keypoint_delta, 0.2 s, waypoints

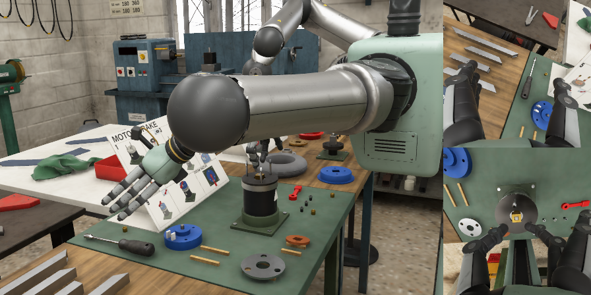R 86 355 1079, 0 100 -1, 47 1 88, 28, tips 0 -25 144, 23 100 131, 0 21 146, -23 99 132. L -218 340 858, -75 62 23, 20 -12 97, 126, tips 0 76 145, 23 -74 147, 0 -74 147, -23 -74 147. Base. Camera 543, -1 28 96, 100 5 0

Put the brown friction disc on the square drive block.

R499489498505500508499499499t500504500i500501499m500495499r500501500 L500500500 B501500500
